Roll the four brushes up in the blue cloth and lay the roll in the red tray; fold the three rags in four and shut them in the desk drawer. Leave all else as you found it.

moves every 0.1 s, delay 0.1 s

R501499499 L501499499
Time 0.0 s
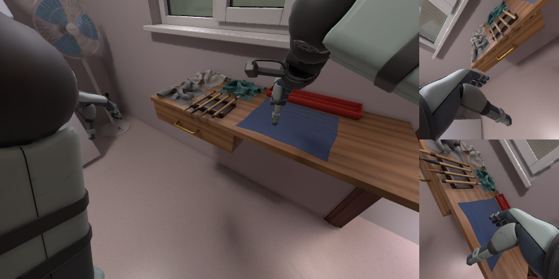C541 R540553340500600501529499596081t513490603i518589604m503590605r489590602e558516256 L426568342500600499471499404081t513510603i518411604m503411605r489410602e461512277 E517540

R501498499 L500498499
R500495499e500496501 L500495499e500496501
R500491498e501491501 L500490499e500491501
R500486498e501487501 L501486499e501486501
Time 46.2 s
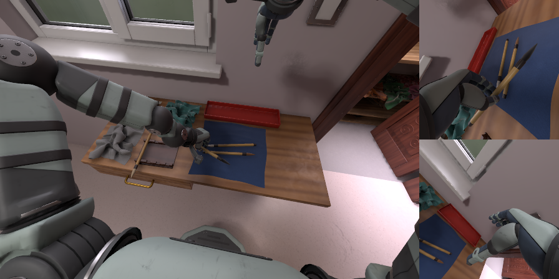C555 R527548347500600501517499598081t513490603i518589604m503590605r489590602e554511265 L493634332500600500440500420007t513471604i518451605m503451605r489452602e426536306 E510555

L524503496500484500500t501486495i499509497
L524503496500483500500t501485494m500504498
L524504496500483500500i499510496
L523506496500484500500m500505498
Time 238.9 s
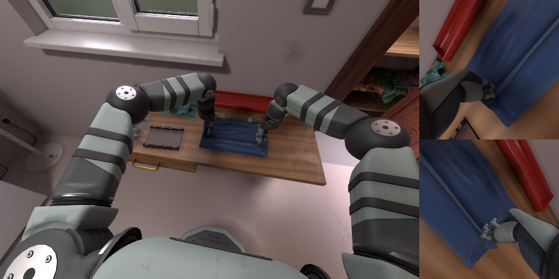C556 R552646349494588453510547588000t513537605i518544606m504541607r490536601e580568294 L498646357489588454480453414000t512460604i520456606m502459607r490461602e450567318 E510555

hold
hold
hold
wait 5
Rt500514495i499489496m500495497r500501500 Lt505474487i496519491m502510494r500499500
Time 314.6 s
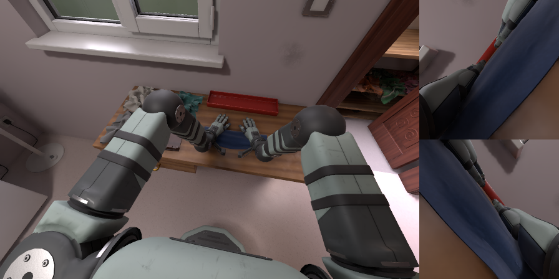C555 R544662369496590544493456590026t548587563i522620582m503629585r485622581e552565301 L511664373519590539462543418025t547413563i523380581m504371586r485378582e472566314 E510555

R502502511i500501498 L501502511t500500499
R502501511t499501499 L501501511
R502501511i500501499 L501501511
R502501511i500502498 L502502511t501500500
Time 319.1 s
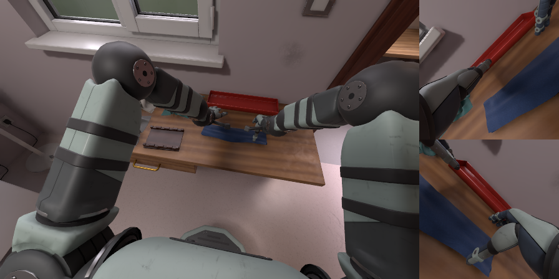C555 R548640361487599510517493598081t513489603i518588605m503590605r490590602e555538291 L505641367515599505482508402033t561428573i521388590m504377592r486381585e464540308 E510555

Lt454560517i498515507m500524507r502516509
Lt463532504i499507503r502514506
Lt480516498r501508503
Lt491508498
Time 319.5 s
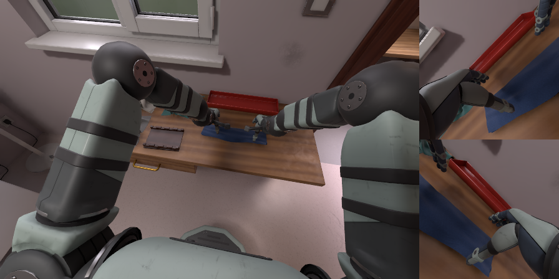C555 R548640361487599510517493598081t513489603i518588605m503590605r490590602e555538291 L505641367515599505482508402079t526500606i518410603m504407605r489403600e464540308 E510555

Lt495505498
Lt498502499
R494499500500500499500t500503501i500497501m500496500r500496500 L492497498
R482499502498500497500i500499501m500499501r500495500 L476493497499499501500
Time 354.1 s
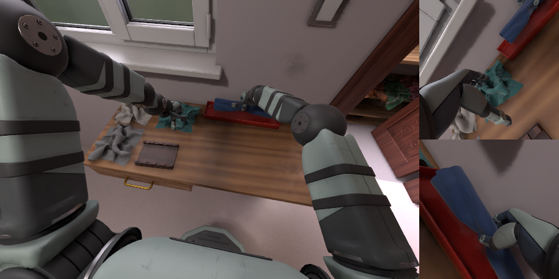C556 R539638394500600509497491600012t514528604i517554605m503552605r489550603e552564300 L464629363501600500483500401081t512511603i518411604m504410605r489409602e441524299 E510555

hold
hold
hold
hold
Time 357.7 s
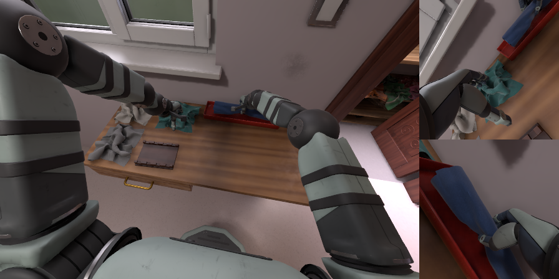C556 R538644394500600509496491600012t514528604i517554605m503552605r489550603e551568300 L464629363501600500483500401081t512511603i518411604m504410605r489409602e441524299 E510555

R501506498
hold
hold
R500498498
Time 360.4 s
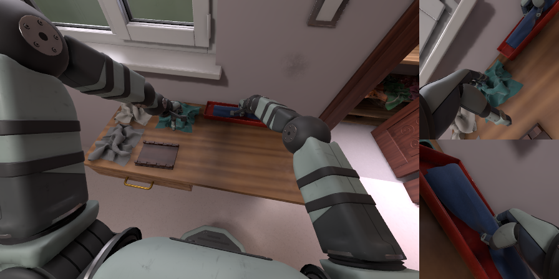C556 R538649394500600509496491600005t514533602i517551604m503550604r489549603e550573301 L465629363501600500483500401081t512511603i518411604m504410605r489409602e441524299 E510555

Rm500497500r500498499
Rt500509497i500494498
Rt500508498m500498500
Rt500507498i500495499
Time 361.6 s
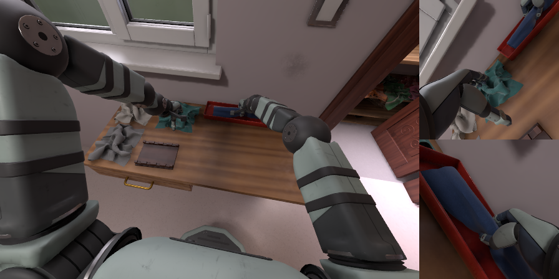C556 R538649394500600509496491600006t514532603i518552605m504549605r489547603e551573301 L465629363501600500483500401081t512511603i518411604m504410605r489409602e441524299 E510555

Rt499498501i500499500
R501499498
hold
hold
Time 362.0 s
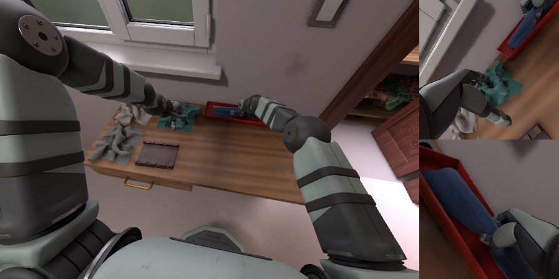C556 R538649394500600509496491600007t514531604i518552605m503549605r489547603e551573301 L465629363501600500483500401081t512511603i518411604m504410605r489409602e441524299 E510555

hold
R501499498
hold
hold
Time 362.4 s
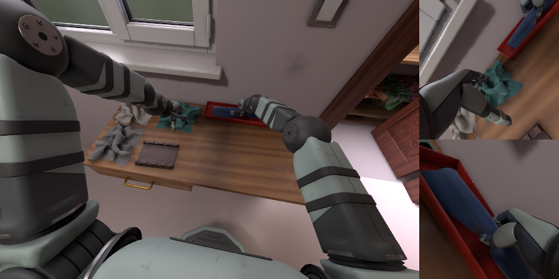C556 R538649394500600509496491600007t514531604i518552605m503549605r489547603e551573301 L465629363501600500483500401081t512511603i518411604m504410605r489409602e441524299 E510555

hold
hold
R500500498t499496501i500502500m500503501r500502500
Rt499488501i500509500m500511501r500512500
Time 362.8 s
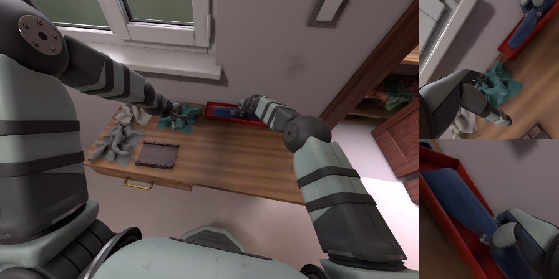C556 R538649394500600509496491600008t514530604i518552605m503549605r489547603e551573301 L465629363501600500483500401081t512511603i518411604m504410605r489409602e441524299 E510555

R500501497t499482500i500514500m500515500r501516500
R500501497t499482500i500513500m500514500r501517499
Rt500484500r501510499
Rt500486500m500505500r500506500
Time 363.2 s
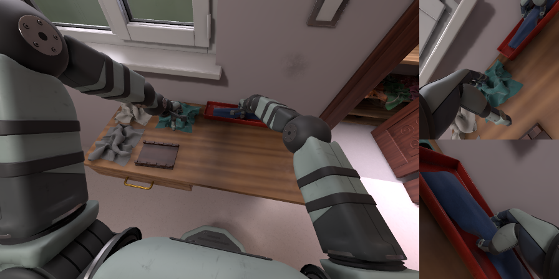C555 R538648394500600509496491600032t513519604i518565605m503563605r490562603e551572301 L465629363501600500483500401081t512511603i518411604m504410605r489409602e441524299 E510555

Rt500488500m501505500
Rt500490500r499504500
Rm501505500
Rr499504500
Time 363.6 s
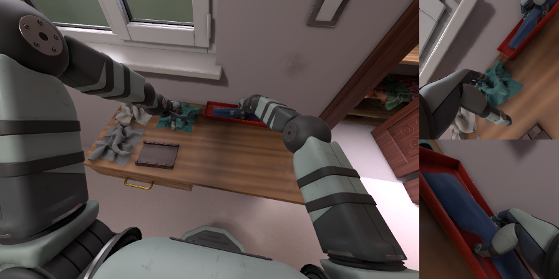C555 R538648394500600509496491600044t513510604i518568605m504565605r490566602e551572301 L465629363501600500483500401081t512511603i518411604m504410605r489409602e441524300 E510555

Rm500505500r500504500
Rt500497501r500504500
Rt500503501i500498500m500501501r500501500
Rt500512500i500494500m500498500r500496500
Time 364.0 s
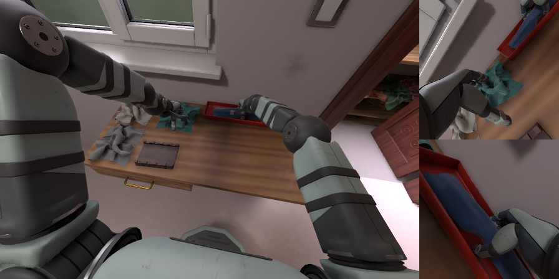C555 R538648394500600508496492600048t513507604i518568605m504567605r490567602e551573301 L465629363501600500483500401081t512511603i518411604m504410605r489409602e441524300 E510555

Rt501522497i500489498m500495499r500495500
Rt502526496i499488498m500493499r500495500
R500501498t501516496m500493499r500494500
Rt500501500i500498500m500495500r500493500
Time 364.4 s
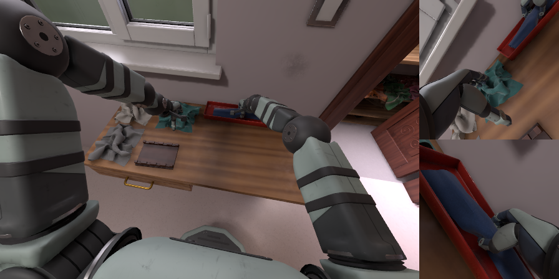C555 R538649394500600508496492600023t513524603i518558604m504562604r490563602e550573301 L465629363501600500483500401081t512511603i518411604m504410605r489409602e441524300 E510555

Rt499489502i501503501m499499501r500493500
Ri501502501m499500501r500495500
Rt499493502i500501501r500497500
Rr500498500
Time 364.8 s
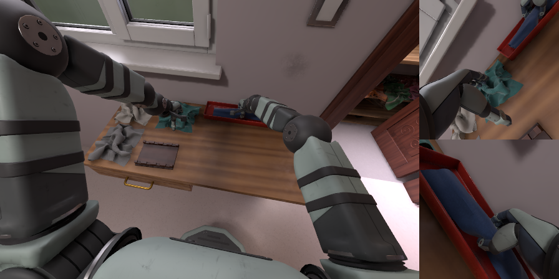C556 R538649394500600509496491600024t513522603i518558605m503559605r490555602e551572301 L465629363501600500483500401081t512511603i518411604m504410605r489409602e441524299 E510555

hold
R501500497i500499500m500499500
Rt500499500r500499500
Rr500498500
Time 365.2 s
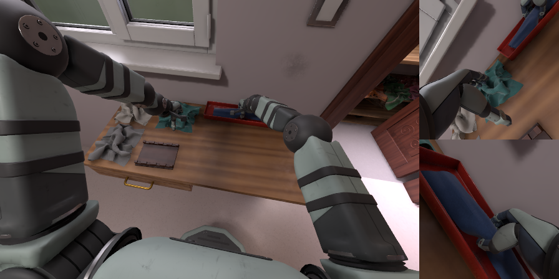C556 R538648394500600509496491600025t513521604i518558605m503558605r490554602e551572301 L465629363501600500483500401081t512511603i518411604m504410605r489409602e441524299 E510555

Rm500499500
hold
hold
hold
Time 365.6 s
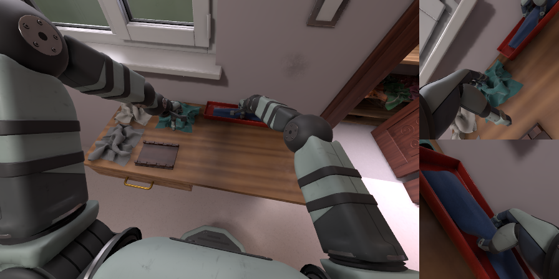C556 R538648394500600509496491600024t513521604i518558605m503557605r489552603e551572301 L465629363501600500483500401081t512511603i518411604m504410605r489409602e441524299 E510555

R500499497m500501500r500501500
R500498497500501500500i500501500r500503500
R500495498t500495501i500505500m500505500r500509500
R500493498t500498501i500503500m500503500r500507500
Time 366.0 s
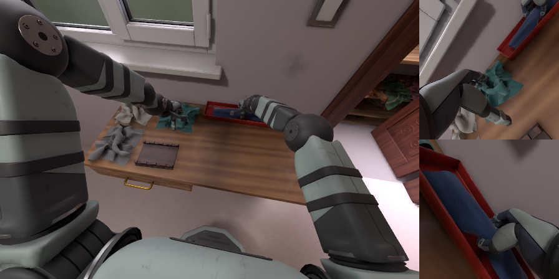C556 R538648393500600508497492600025t513521604i518558605m503558605r489554603e551571301 L464629363501600500483500401081t512511603i518411604m504410605r489409602e441524299 E510555

R500492498t500495500i500505500m500505500r500508499
R501491499t500499500i500501500m500501500r500503499
R501491498t500496500i500503500m500504500r500505500
R501490497t500494500i500506500m500507500r500507500
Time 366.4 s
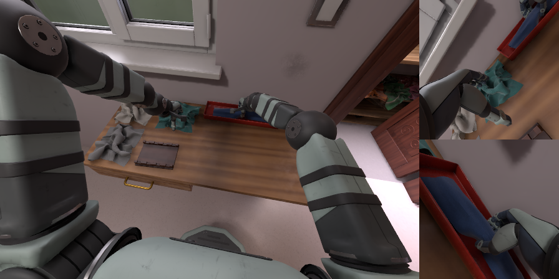C556 R538645393500600509497491600034t513516604i518563605m503562605r489563602e551569301 L465629363501600500483500401081t512511603i518411604m504410605r489409602e441524299 E510555

R501487497t500490500i500509500m500510500r500509500
R500485497t500489500i500511500m500510500r500510500
R500482497t500491500m500508500r500508500
R500482496
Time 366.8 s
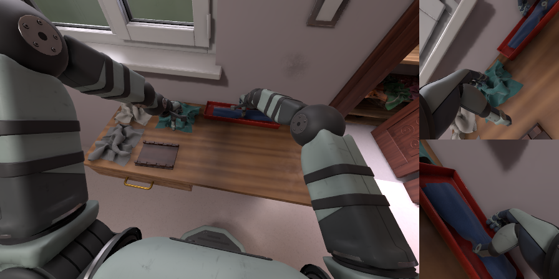C556 R538641393500600509497491600053t513507605i518572606m503572605r489572602e551564300 L464629363501600500483500401081t512511603i518411604m504410605r489409602e441524299 E510555

R501488497
R500495497
hold
hold
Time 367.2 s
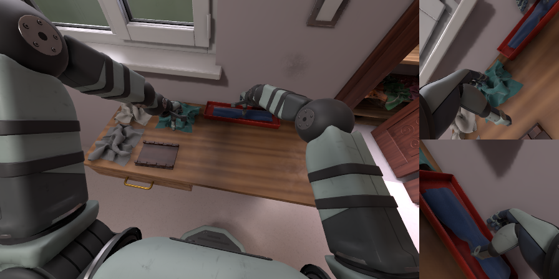C555 R538636392500600509497491600062t513502605i518576605m503577605r489577602e552560299 L465629363501600500483500401081t512511603i518411604m504410605r489409602e441524299 E510555

hold
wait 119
B498502500
B493507500
R500499498 B485514500
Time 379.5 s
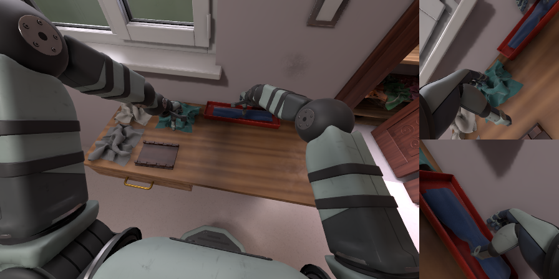C556 R538636392500600508497492600062t513502605i518576605m503577605r489577602e551560299 L464629363501600500483500401081t512511603i518411604m504410605r489409602e441524299 E510555

B477521500
B470528500
B464534500
B459539500
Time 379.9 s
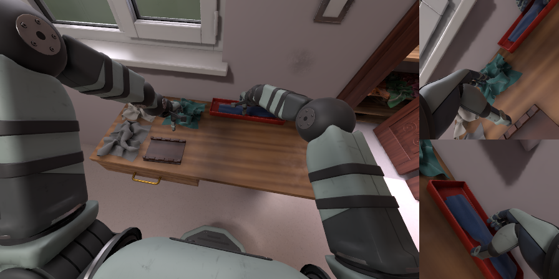C556 R537636391499600508497492600062t513502605i518576605m503577605r489577602e551559299 L464629362500600500483500401081t512511603i518411604m504410605r489409602e440524298 E510555

B455542500
B452545500
R500499498 B450546501
B450547501
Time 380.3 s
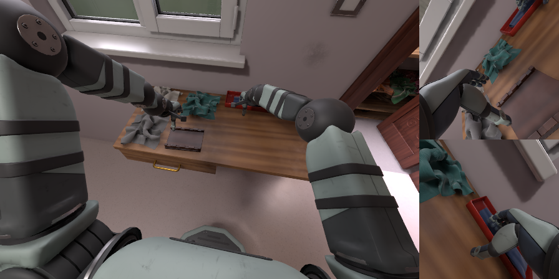C556 R538636392500600509497491600062t513502605i518576605m503577605r489577602e551559299 L464629363501600500483500401081t512511603i518411604m504410605r489409602e441524299 E510555

B451546500
B452545500
B455542500
B459539500
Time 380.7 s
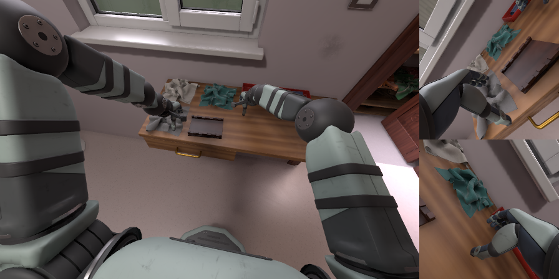C555 R538636392500600509497491600062t513502605i518576605m503577605r489577602e552560300 L465629363501600500483500401081t512511603i518411604m504410605r489409602e442524299 E510555

B464534500
B469528500
B476522500
B484515500
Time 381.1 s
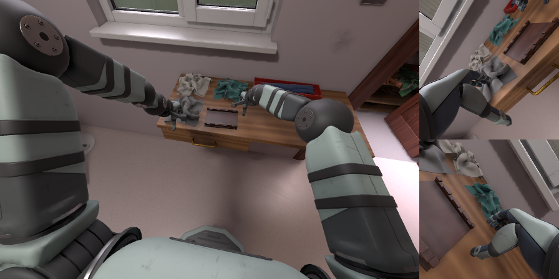C555 R538636392500600509497491600062t513502605i518576605m503577605r489577602e551560299 L465629363501600500483500401081t512511603i518411604m504410605r489409602e441524299 E510555

B492508500
hold
hold
hold
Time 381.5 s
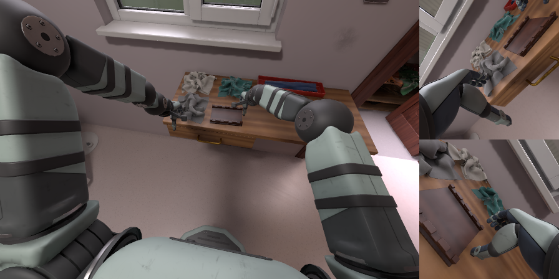C555 R538636392500600509497491600062t513502605i518576605m503577605r489577602e553560300 L465629363501600500483500401081t512511603i518411604m504410605r489409602e442524300 E510555

hold
hold
hold
hold
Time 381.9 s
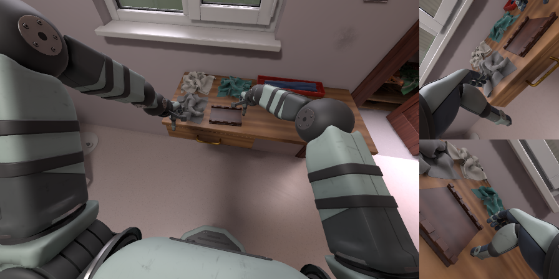C556 R538636392500600509497491600062t513502605i518576605m503577605r489577602e552560299 L464629363501600500483500401081t512511603i518411604m504410605r489409602e441524299 E510555

hold
hold
hold
hold
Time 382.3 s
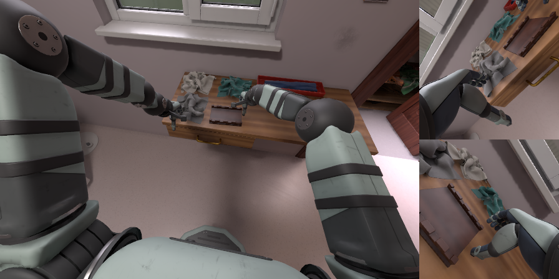C556 R538636392500600509497491600062t513502605i518576605m503577605r489577602e552560299 L464629363501600500483500401081t512511603i518411604m504410605r489409602e441524299 E510555

hold
L512511490506500499500t500492501i500507501m500504500r500504500
L523522481511500498500t500488501i500511501m500507500r500507500
L528527478513501498500t500486501i500512501m500510500r500509500
L527526482514501499500t500488500i500510500m500510500r500510500
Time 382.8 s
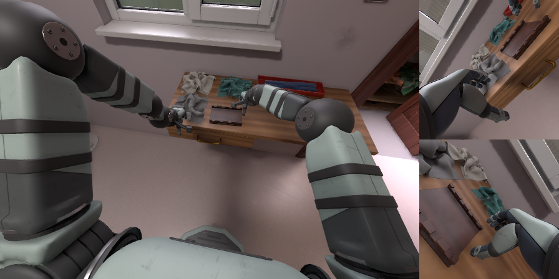C556 R538636392500600509497491600062t513502605i518576605m503577605r489577602e552560299 L471635359503599510483510402071t512501604i518420605m504416605r490415602e445526301 E510555

L526526486513500498500t500489500i500510500m500511500r500510500
L526524490511500498500t500489500i500511500m500511500r500511500
L525523493510500498500t500494500i500511500m500511500r500511500
L525523495509500498500t500496500i500505500m500511500r500511500
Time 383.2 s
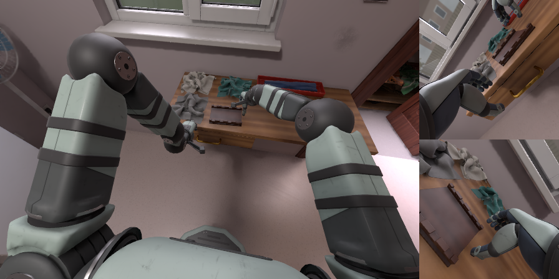C556 R538636392500600509497491600062t513502605i518576605m503577605r489577602e552560299 L481646354505596527483528405044t512488604i518433605m504430605r490429602e457537308 E510555

L525523497509501498500t500497500i500503500m500505500r500505500
L524522499509501499500t500497500m500504500r500504500
L522522502508500499500i500502500m500501500
L520520504508499499500t501490498i500508498m500504499
